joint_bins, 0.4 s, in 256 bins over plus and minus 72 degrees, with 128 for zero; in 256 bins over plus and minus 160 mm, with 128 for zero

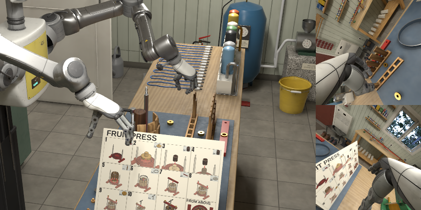R joints -5 134 -4 129 85 -29 57, 536 -426 362, 0 0 -100, 100 0 0, 104, tips 9 -10 133, 25 112 135, 7 113 135, -11 113 131. L joints 91 61 -99 113 59 -73 68, 675 257 227, -13 37 -92, -99 6 16, 22, tips 15 -30 134, 25 -68 135, 7 -68 135, -11 -44 71. Torso joints 833. Base. Camera 898 -1660 1110, -15 88 -45, 98 18 2

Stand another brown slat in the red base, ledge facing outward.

128 128 128 128 128 128 128 255 128 128 128 128 128 128 128 128 128 128 128 128 121 133 123 112 124 137 121 54 128 128 128 128 128 128 128 128 128 128 128 128 128 128 128 128
